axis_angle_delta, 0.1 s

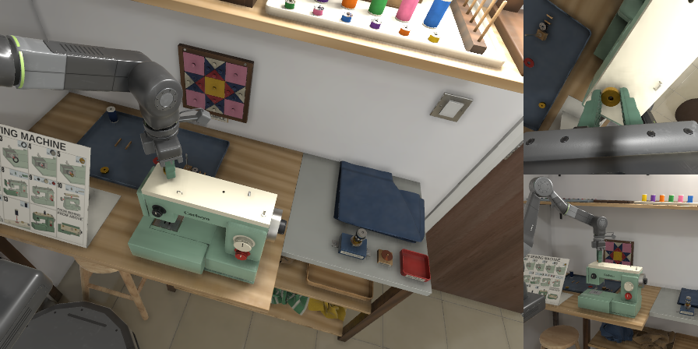R 420 -341 290, -1 0 -100, -78 -62 1, 25. Base. Camera -25 -602 892, 64 6 -77, 23 -96 12

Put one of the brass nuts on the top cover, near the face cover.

position: 0.0 0.1 -0.3; gripper: 1.7
